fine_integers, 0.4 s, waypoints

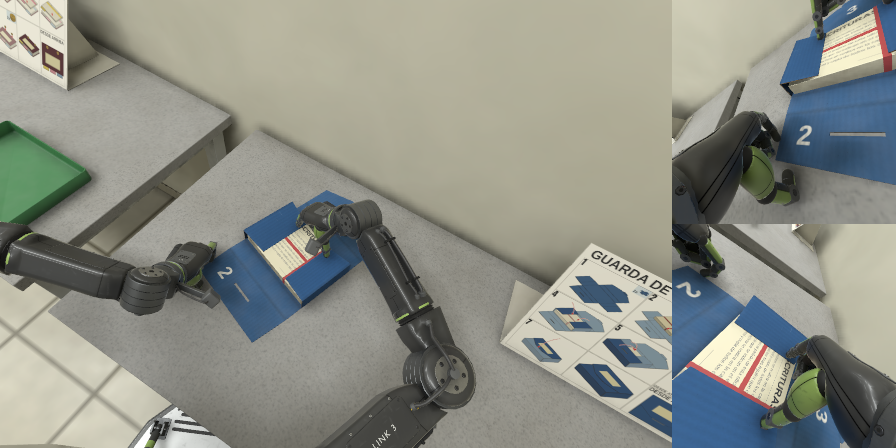R 562 -223 43, -1 -2 -100, 67 74 -2, 64, tips 15 -7 124, 15 101 125, 6 44 74, -10 40 66, -22 39 60. L 447 8 -2, 10 -2 -99, -99 11 -10, 28, tips 15 -18 106, 16 -77 108, 6 -44 75, -10 -40 66, -21 -39 60. Base. Camera 144 -224 751, 55 -6 -83, 11 -98 14
56197,-22259,4271,-11230,-29313,275,6406,1526,-681,12436,1496,10092,12525,625,4358,7418,-984,4009,6616,-2167,3936,5975,44748,810,-151,-20539,22868,-1226,2754,1546,-1766,10624,1602,-7685,10763,625,-4355,7451,-964,-4044,6592,-2150,-3939,5980,0,0,0

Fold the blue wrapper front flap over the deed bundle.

56166,-22439,3401,-11243,-29274,381,4922,1403,-263,12516,1440,9908,12506,626,4359,7428,-1041,4017,6637,-2149,3938,5983,45955,226,-515,-20547,22877,-1181,2781,1588,-1722,10610,1593,-7671,10757,623,-4357,7410,-964,-4044,6595,-2133,-3940,5990,-2,-3,1
